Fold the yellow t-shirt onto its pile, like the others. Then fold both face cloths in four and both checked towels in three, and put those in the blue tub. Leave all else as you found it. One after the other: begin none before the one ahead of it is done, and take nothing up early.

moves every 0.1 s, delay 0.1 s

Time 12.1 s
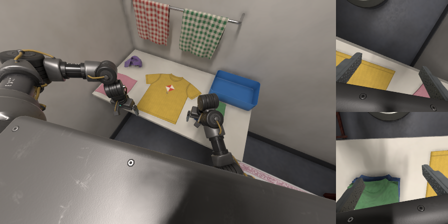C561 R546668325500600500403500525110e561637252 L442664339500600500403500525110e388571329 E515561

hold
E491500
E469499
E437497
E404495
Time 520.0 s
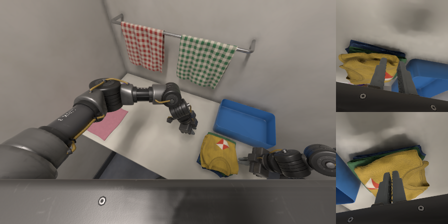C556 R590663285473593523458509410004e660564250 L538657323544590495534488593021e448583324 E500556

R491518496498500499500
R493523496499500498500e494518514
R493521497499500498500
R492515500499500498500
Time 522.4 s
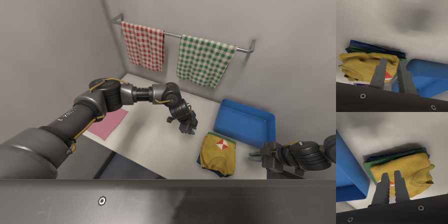C556 R602654288473594521458508410011e662554242 L538657323544590495534488593021e448583324 E500556

R500500500
hold
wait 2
R495499506501498499500 L495499503501501501500
R490498514501497498503 L489498507502503502500
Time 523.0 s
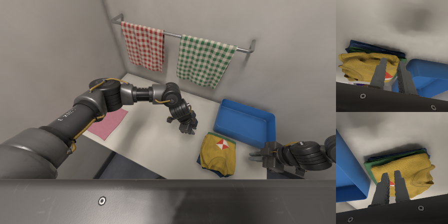C556 R602654289473594521458508410011e662554243 L538657323543590495535488593021e448583324 E500556

R484496523501495497500 L482498511502505503500
R480495529501494496505 L477498515503506504500
R477495534501492495500 L473498518503507505500
R476495536502492495500e484517551 L472497518504508505500
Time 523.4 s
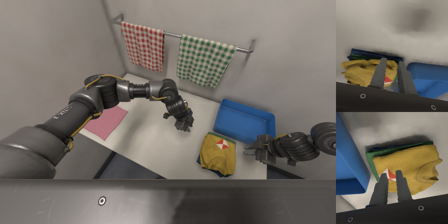C556 R595652299476595521466512407016e659562257 L530656329539592496542486590021e443578326 E500556

R475495537502492495500 L471497518504508506500
R475495536502491494505 L473497517504508506503
R476496533502491494500 L475498516504509506500e493484504
R478496531502491495500 L477498514504509505500e495484504
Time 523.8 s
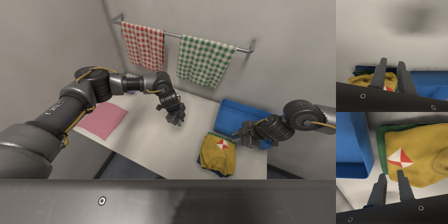C556 R584650315480596521480517404021e651567279 L518655336530595497554485583024e439572328 E500556

R480497529502491495500 L480498513504508506500
R483498525502492494503 L483499510504508506500
R484498521501493494500 L487499508504510505500
R486499519501493495500 L490499507503511504500
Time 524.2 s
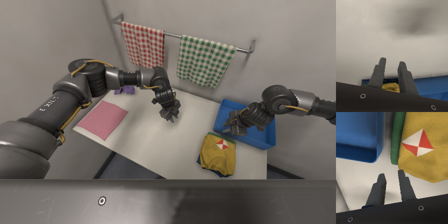C556 R576650327485597521494520402024e641569294 L510654341522598499566486574024e438567329 E500556

R487500517500495496500 L492500505503513503500
R487500516499496497500e483494522 L493500504502516502500
R487500515499497497500e481489523 L494500504502517501500
R488500516499497497500e480492521 L494500504502517501500
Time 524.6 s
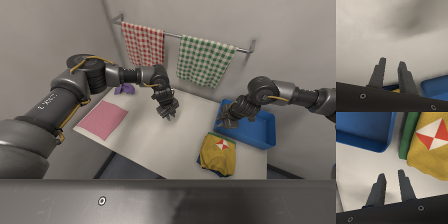C556 R570649334489597520502520402024e632567304 L506654344518598499581486557024e439564330 E500556

R488500515499497497500e482495518 L493500504501516501500
R488500514499497497500e481493518 L494500504501516501500
R488500515499497497500e480491518 L495500504502517501500
R488501515499497497500e480491517 L495501504502517501500
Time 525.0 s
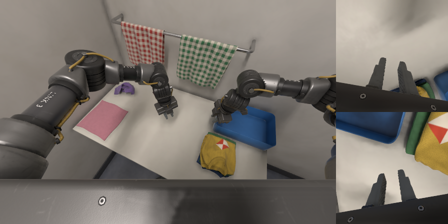C556 R565649341493598517508518402024e624564312 L504654345516599497593486535024e440561330 E500556

R489502514499497497500e481497514 L494501504502516501500
R489501513498497497500e481498513 L494501503501516501500
R489501512498497497500e481494513 L495501503501516501500
R490502513499497497500e481490513 L496501503502517501500
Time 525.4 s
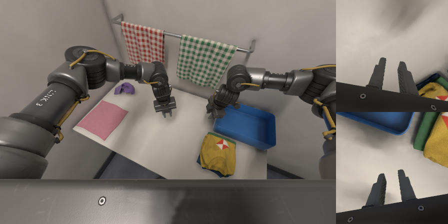C556 R560650347496599515513515402024e615562318 L501655347513599495599487511024e441559330 E500556

R491502512499497497500e480493512 L496501503502517501500
R491502512499497497500e482496510 L496501503502516501500
R491502511499496497500 L496501503502516501500
R491503511499497497500 L496502502502516501500
